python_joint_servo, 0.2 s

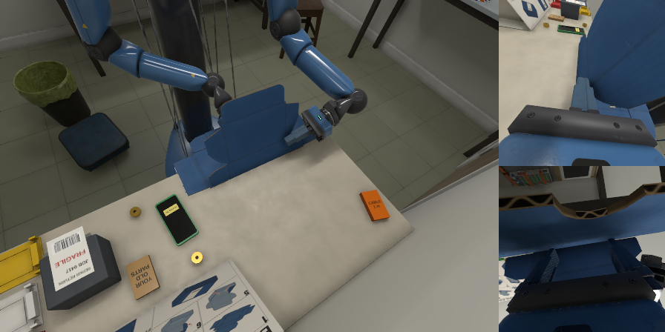R joints -53 -16 95 -60 -44 76, 415 5 821, 87 14 -48, -16 99 0, 94. L joints 12 14 67 64 -101 75, 485 98 869, -8 -92 -39, -100 8 0, 0. Torso joints 720. Base. Camera 773 -260 1453, -40 30 -87, 51 86 6
right.servo_j([-0.919, -0.288, 1.661, -1.049, -0.766, 1.323])
right.gripper.move(0.094)
left.servo_j([0.203, 0.246, 1.171, 1.121, -1.771, 1.312])
left.gripper.move(0.000)
torso.move(0.720)
base.move(0.000, 0.000, 0.000)

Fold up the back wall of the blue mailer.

right.servo_j([-0.910, -0.284, 1.646, -1.027, -0.763, 1.309])
left.servo_j([0.190, 0.352, 1.015, 1.123, -1.734, 1.282])
left.gripper.move(0.001)
